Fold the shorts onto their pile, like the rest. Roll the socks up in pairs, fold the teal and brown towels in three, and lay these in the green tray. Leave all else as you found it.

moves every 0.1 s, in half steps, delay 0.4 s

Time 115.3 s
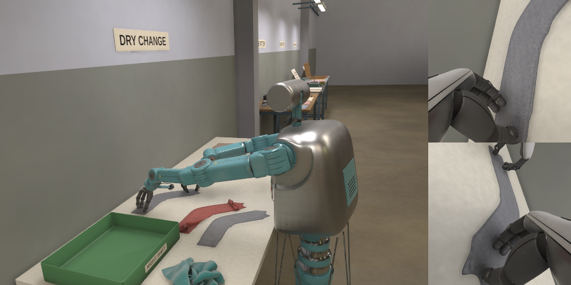C515 R463677673494597525403500477033t515523624i521570625m504571625e560617678 L406676624472594481556500417035t515479624i521428625m504428625e487614570

Ri500502501 L499506497
hold
hold
Rt500504500i500496500m500495500 Lt500495500i500505500m500505500
R499508502
R494508501t500504500m500495500 Lt500495500i500505500m500505500
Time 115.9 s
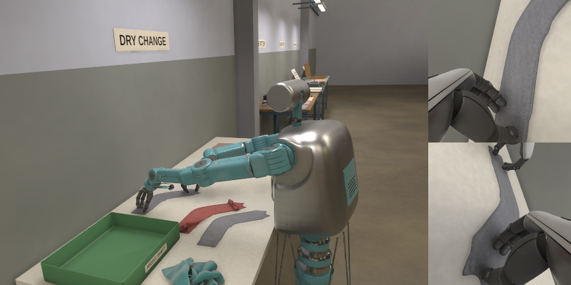C515 R463677673493597525403499477033t515523624i521570625m504571625e560617678 L406676624471594481556501417035t515479624i521429625m504428625e487614570

R494508501t500504500i500496500m500495500 Lt500496500i500505500m500505500
R494508501t500504500i500497500m500495500 Lt500496500i500505500m500505500
R496508502t500504500i500497501m500495500 Lt500496500i501505500m500505500
R494508501t500504500i501497501m500495500 Lt500496500i501505500m500505500
R494508501t500504500i501497501m500495500 Lt500496500i500505500m500505500
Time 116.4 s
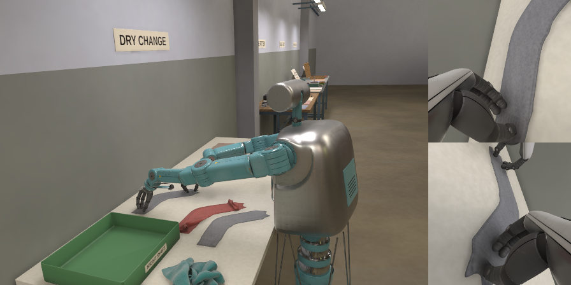C515 R463677673493597525403499477025t515526624i521566625m504566625e559617677 L406676624471594481556501417026t515474624i521433625m504433625e487614570

R496510499t500504500i500496500m500495500 Lt500496500i500505500m500505500
R496510499t500504500i500496500m500495500 Lt500496500i500505500m500505500
R496508499t500504500i500496500m500495500 Lt500496500i500505500m500505500
R496508499t500504500i500496500m500495500 Lt500495500i500505500m500505500
R497508501t500505500i500496500m500495500 Lt499495500i500505500m500505500
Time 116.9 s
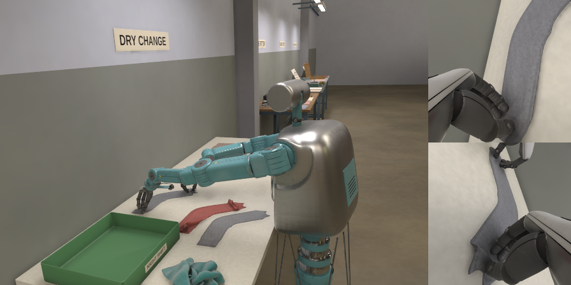C515 R461677673493597525403499477011t515532624i521559625m504558625e557617675 L406676624471594481556501417012t516468624i521440625m504441625e487614570

Rt500505500i500496501m500494500 Lt499495500i500505500m500505500
Rt500506500i500496501 Lt500495500i500506499m500505500
Rt500507499i500495499m500496499 Lt500494500
Ri500497499 Lt500493500
Rt501513496i500493498m501495498
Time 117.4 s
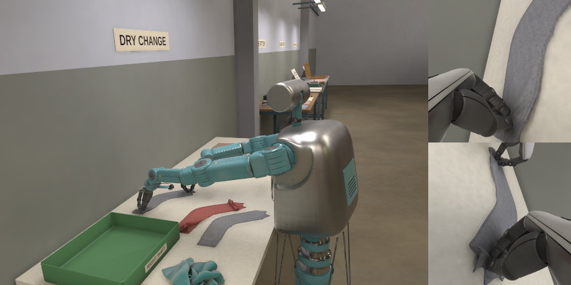C515 R459677672493597525403499477000t516537625i521553625m504551626e556617672 L406676624471594481556501417000t515461625i521448626m504449626e487614571

Rt501519493i499489496m501493496 Lt501492497i500506498m500504498
Rt502521492i499488495m501492496 Lt502484494i499511496m500506497
Lt502479492i498514494m501507496
hold
hold
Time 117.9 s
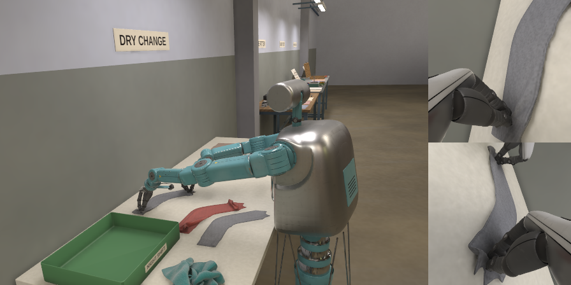C515 R459677672493597525403499477000t515537626i521550626m504549626e556617672 L406676624471594481556500417000t514459626i521450626m504452626e487614571

hold
hold
hold
hold
R503494499 L499488497
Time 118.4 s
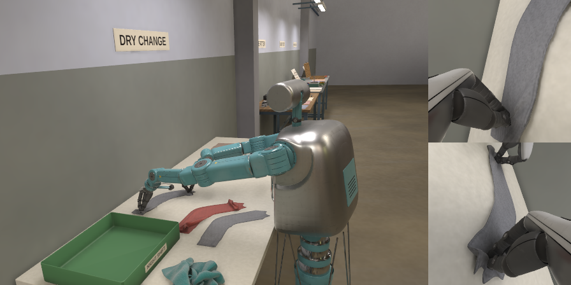C515 R459676672493597525403499477000t515540625i522551626m504543624e556616672 L406677624472594481556500417000t513459625i517451625m505453626e487614571

R504480498 L502472497
R505464496t502512496i498491497m500498499 L505460496
R507458493t502507498i499494498m500499500 L509456494
R510456492 L510454492
R512456489t502509497i499493497 L511454491498498499500
R513454487498500499500t502511496i498492497m501498498 L515454486499498497500t502498499i504499501m500497500
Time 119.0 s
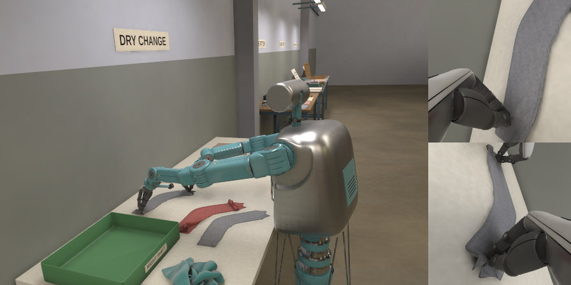C515 R460676672494597525403500477000t514543624i522549625m504544624e556616674 L406675623472594481556500417000t513459625i517451625m505453626e485614566

R516452484497500498500t501499500i499501500m500506500 L519452484503498495500
R520452482494500498500t501502499i499498499m500505500 L520450478505498493500
R526452476494498498500t501505499i500496499m500503500 L525450474506496492500t501496499i501502499m500500499
R530452474492498497500t501507498i500496498e515476527 L530452470507496490500i500502499e492478444
R533456469492498497500t501503499i500499499 L533454467507496490500t501496499
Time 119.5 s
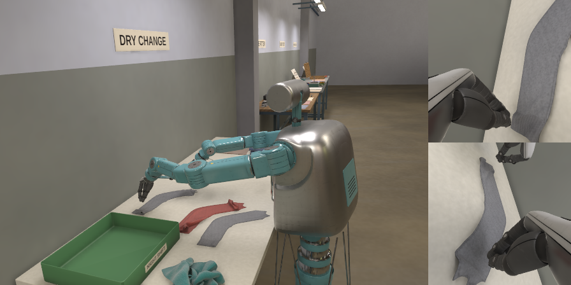C515 R463663670494597525403500477000t514543624i522550625m504545625e559611680 L409662621472594480557499418000t513459625i518450625m505452626e481610555

R534460468492498497500t501501499i500499499m500501500 L535460463506496492500i499503499
R537466467492500497500t501502499i499498499 L536468462504496491500
R535472466492500497500 L535474463505496489500
R535478466492500497500t500502499 L535480463507498490500
R535482466492500497500i500497499 L534486461506498492500
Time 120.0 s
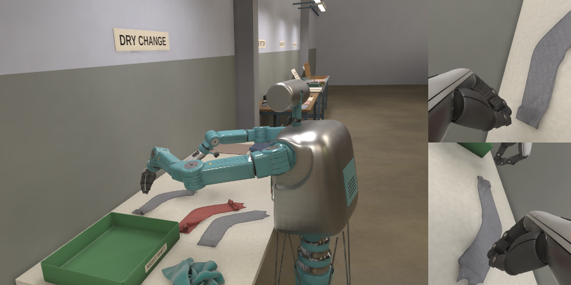C515 R470650663495598519403500476000t514544624i522551626m504549625e562606687 L416649614479597485560500420000t515458625i522448626m505450625e479605541

R534484465492500497500t500501499 L535486459506498492500
R532486464494498498500i500498499 L536486462505498493500
R534490465494500498500 L533490462505498493500i500502499
R533492467494500498500m499500501e507494507 L532494464505498493500
R529494469495500497500 L531494465505498493500
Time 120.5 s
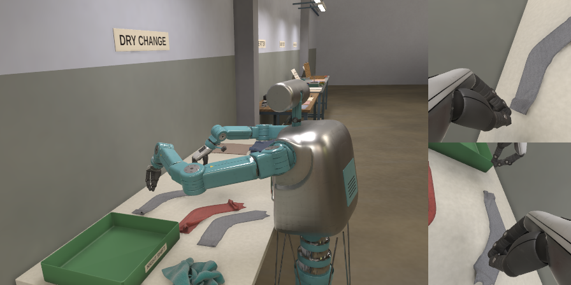C515 R479643654497599513403500476000t514543623i522552626m504550624e566605691 L426642604487599489562500421000t514458625i521448626m505450625e480604526

R526496469495500497500i500498500 L527494468505498493500t501497498i500503499
R523498474 L524500473502498494500
R515500486497500501500 L514502483t500496498
L506500495501500498500
hold
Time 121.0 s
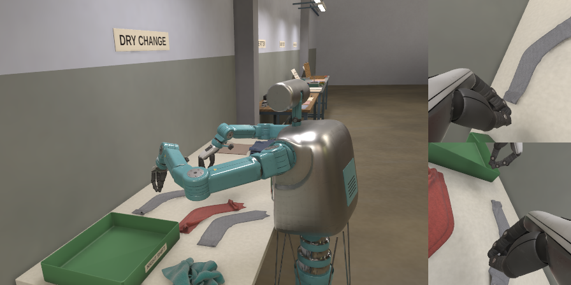C515 R487640645498600508403500476000t514543623i522552625m504549625e568604693 L434640595491599493563500422000t515458625i521448626m505450625e483603513

L499500502
R499500502t500501500 L498500503
R489504512t500494501i501506501m500507501 L490504515500498500500t500504500i500495501m499493501
R477508523501500498500t500480502i501519502m500518502 L481508528499496502500t500519501i501482501m499483501
R469514532501502498500t501474501i500525500m500524501 L476514539496494502500t501525501i502473500m500470502e483502542
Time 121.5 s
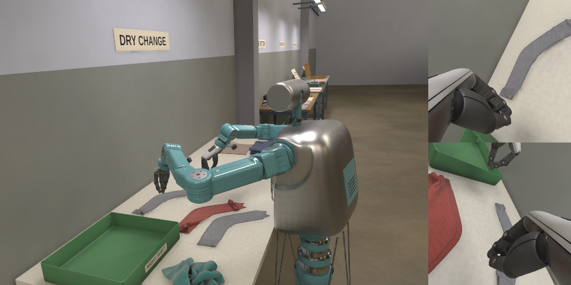C515 R491640641498600505403500476000t514543623i522551626m503549625e568605693 L439639590495600495564500423000t514458624i522449626m505450625e485603508

R466516535502502501500t500477500i500522499m501522500 L473518542496494502500t501525500i499480500m500480500
R465520537502502501500t500487499i499513498m501513498 L472520544499494502500t500515499i499486499m500487499
R464524538m501506499 L469524545501492503500t500506499m500495498
R461528539503502499500 L467528548498492503500m500497499
R461530539504502501500i499500500m500501500 L467532548498492503500
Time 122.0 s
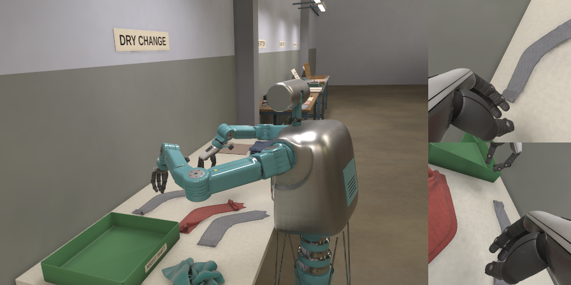C515 R487642645499600506403501476024t514527625i523567627m503565627e568605693 L435641595494600494566499425024t515473625i523433627m504433626e483603514

R462532537503502502500t501501500i499499500 L468534546498492503500
R462536537503502502500 L468538543498492503500
R463538536503502502500 L467538541499492504500
R466540532503502502500 L467540538499492504500
R469540527502502501500 L469542535498494503500
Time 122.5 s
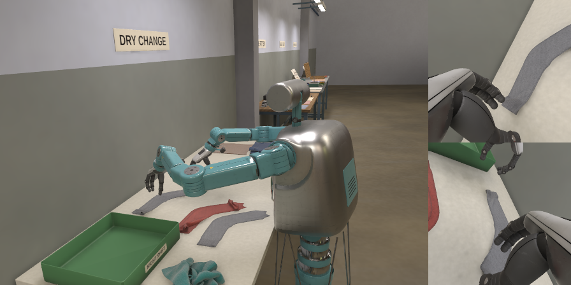C515 R477648655500600508403501478050t514514624i522580625m504578625e565607690 L427648607493599492571499429052t515486624i522419626m504420625e479606529

R470542526 L471544531
R473546522 L472548527
R476546520 L474548524
R480546518 L476546520
R481546516 L478544519
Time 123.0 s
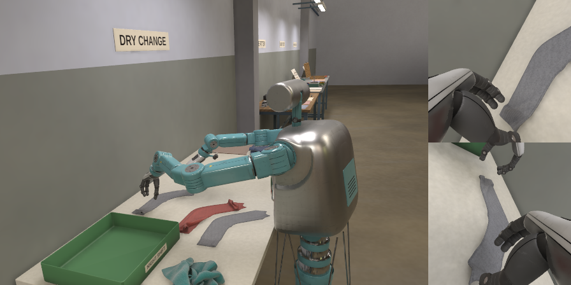C515 R468658664499600510402501479049t515515624i521579625m504579625e562611684 L418658618492599489575499434052t515486624i522419626m504420625e480610546

R484542513 L481542516
R486536510 L487534513
R491520506e489494478 L491520506
hold
hold
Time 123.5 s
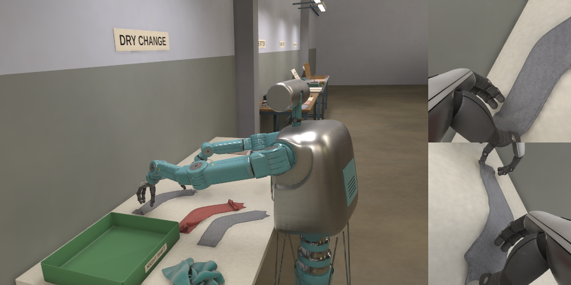C515 R462671670499600510402501480049t515515624i521579625m504579625e557615675 L412670624492599489576499434052t515486624i522419626m504420625e484613562

L500500500
hold
hold
hold
R500502500 L500502500
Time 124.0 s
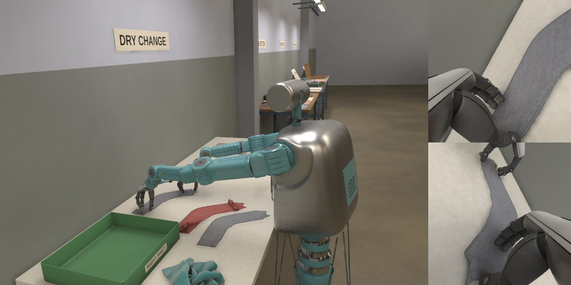C515 R460675671499600510402501480049t515515624i521579625m504579625e554615670 L410675626492599489576499434052t515486624i522419626m504420625e488613572

R500506500 L500504500
R500508500 L500506500
R500508500
R502506501
R502506501 L498504499
R501508503
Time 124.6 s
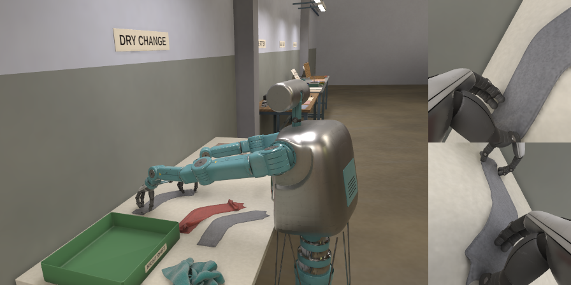C515 R460676671498599510402501480049t515515624i521579625m504579625e554615669 L410676626491599489576499434052t515486624i522419626m504420625e488613572

hold
Li499501500
R502508501
hold
hold
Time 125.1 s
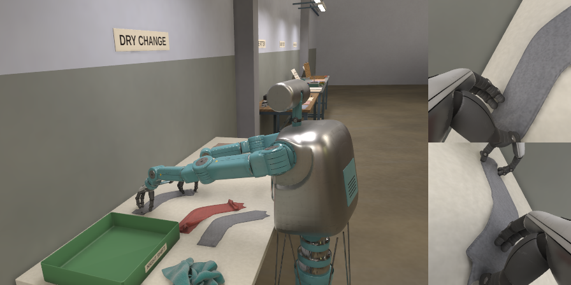C515 R460677671498600510402500480049t515515624i521579625m504579625e554615669 L410676626491599489575500434052t515486624i522419625m504420625e489613574

Rt500505500i500495500m500495500 L500504500t500495500i500505500m500505500
L502506501
Rm500495500 L503506502t500495500
Rt500504500i500495500m500495500 L504506501t500496500i501505500m500504500
Rm500495500 L504508501t500496500i501505500m500504500
Rt500503500i500496500m500495500 L504508501i501505500m500504500
Rt500503500i500496500m500495500 L506508502t500497500i500505500m500504500
Rt500503500i500496500m500495500 Lt500497500i500505500m500504500
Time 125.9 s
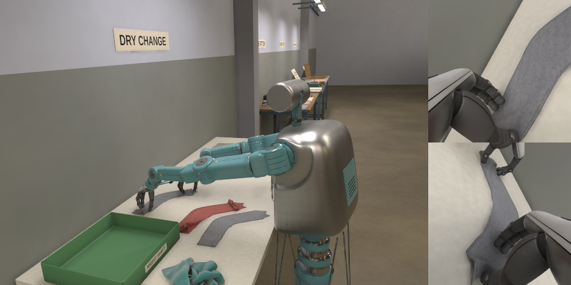C515 R460677671497600510402499480041t515519624i521575625m504574625e554615668 L410676626491599490576500435043t515482624i520423625m504424625e489613574

Rt500503500i500496500m500495500 L504508501t500496500i500505500m500504500
Rt500503500i500496500m500495500 L506510502t500496500i500505500m500504500
Rt500503500i500496500m500495500 L507510500t500496500i500505500m500504500
Rt500503500i500496500m500495500 L507510500t500496500i500505500m500504500
R502510501t500504500i501496500m500495500 Lt500496500i500505500m500504500
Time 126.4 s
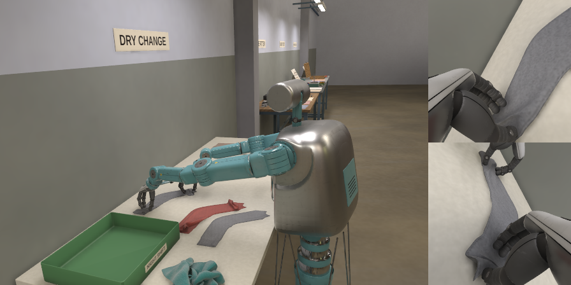C515 R460677671497600510402499480031t515523624i521571625m504567625e554615668 L411676627491599490576500435033t515478624i521429625m504430625e488614572

Ri501496500m500495499 L504510501t500496500i500505500m500504500
R503508502t500504500m500494499 L504508501498500499500t500496500i501504500m500504500
Rt500504500i500497501m500495500 L506510502t500496500i501504500m500504500
Rt499504500i500497500m500496500 L506510502t500496500i500504500m500504500
Rt499504500i500496500m500495500 L506508502t500496500i500504500m500504500
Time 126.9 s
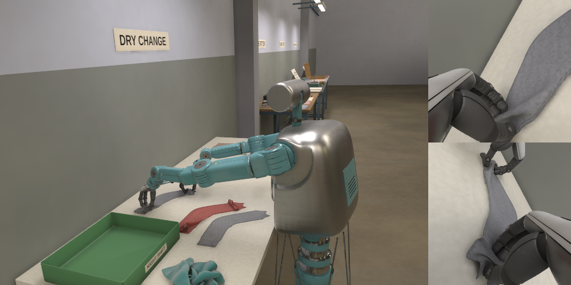C515 R460677671497599510402499480020t516527624i521565625m504559626e554615668 L412676627491599490576500435020t515472624i521437625m504437625e487615570

R502510501t500504500i500495500m500495500 L504508501t500496500i500503500m500504500
Rt500505500m500495500 Lt500495500i500503500m500505500
Rt500505500i500496501m500495500 Lt500495500i500503501m500505500
Rt500506500i500496500 Lt499495500i500503501m500505500
Rt500507500i500494500 Lt499493500i500505500m500506500
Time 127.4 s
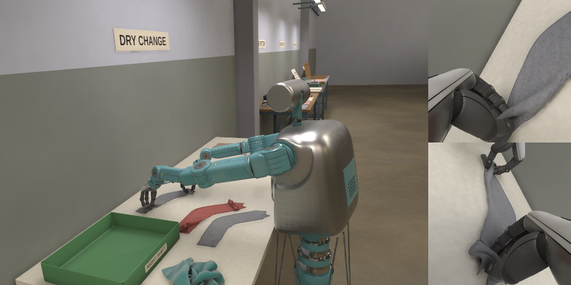C515 R460677671498600510402500480009t515533624i521560625m504553625e554615668 L413677628491599490576500435008t516467624i521444625m504443625e487615569

Ri500494499 Lt500496499i500506498m500506499
Rt500503499i500494499 Lt501485495i500510496m501506497
Rt500511497m500495497 Lt502473490i498517493m501509495
Rt501522492i499488495m501492495 Lt503465484i497522490m501512493
Rt503532487i498482492m501489494 Li495521490
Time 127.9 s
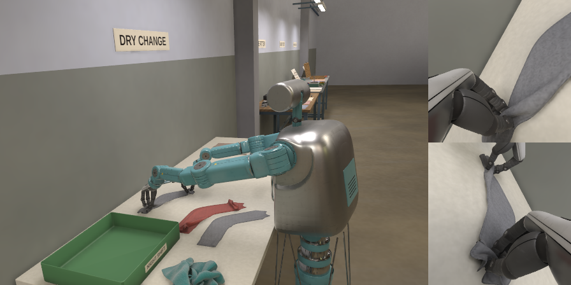C515 R460677671498599510402500480001t515535626i521554626m504549627e554615668 L413676628491599490576500435001t515464626i521448626m504448626e487615569

Rt503535484i497481490m501488493 Lt502464484
hold
hold
R502510501 Li497521489
R502510501
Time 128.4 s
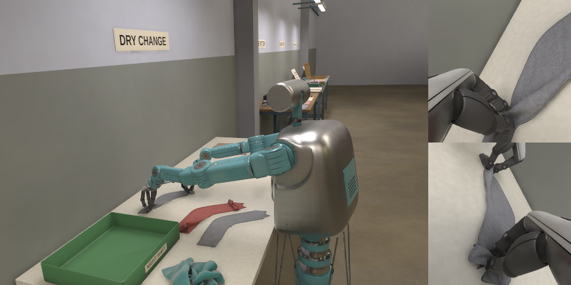C515 R460677671498599510402500480000t515537626i521551626m504549626e554615668 L413676628491599490576500435000t516465626i523450626m501450626e487615569

R502506501 L499506497
R502496497t503533485 L502496497
R503486495 L505484493
R506474495 L507472493
R508466491500502500500 L509466494i497523489
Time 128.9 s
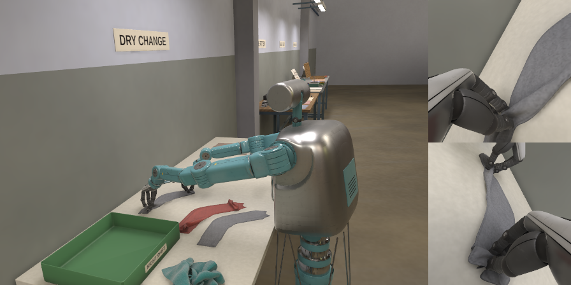C515 R460677671498599510402500480000t516538625i523551625m505549626e554615668 L413676628491599490576500434000t515464626i522449626m502450626e487615569

R507464493i496481491e509478526 L511466495
R505466493 L508468496
R505472493 L506470495
R505480493 L506478495
R502490497
